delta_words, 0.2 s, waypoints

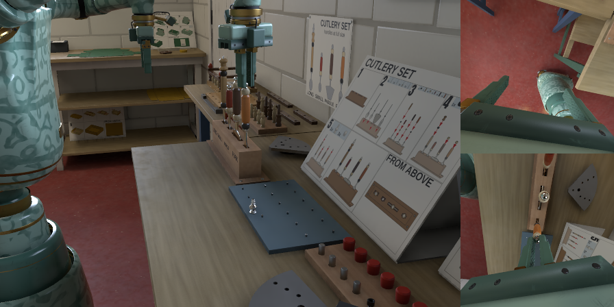R 32 183 1002, 0 100 1, 81 -1 58, 11. L -260 212 1431, 0 100 0, 24 0 -97, 110. Base. Camera 402, 0 33 94, 100 1 0

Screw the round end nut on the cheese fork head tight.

R down 1 tipaway 0 close 11 L right 0 tipaway 0 B500500500
